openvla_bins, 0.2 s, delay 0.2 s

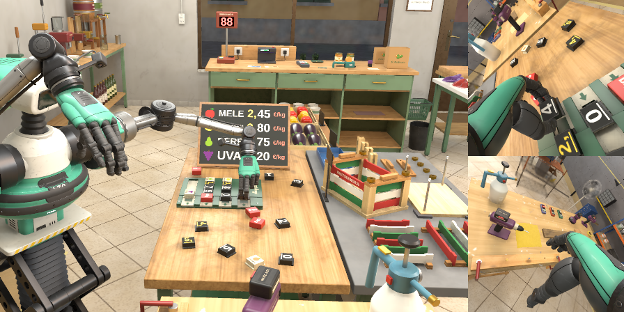R -254 6 875, -2 94 35, 82 21 -54, 96, tips 15 -12 123, 21 106 124, 4 106 125, -13 107 122, -28 104 102. L 37 137 1697, 0 94 33, 2 -33 94, 35, tips 15 -23 124, 24 -72 125, 6 -73 125, -10 -43 56, -22 -42 51. Base. Camera 775, 2 -94 -35

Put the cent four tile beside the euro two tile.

128 128 128 128 128 128 255 128 128 128 128 128 128 128 128 128 128 128 128 128 128 128 130 141 135 129 133 111 53 128 128 128 128 128 128 128 128 128 128 128 128 128 128 128 128 128 128
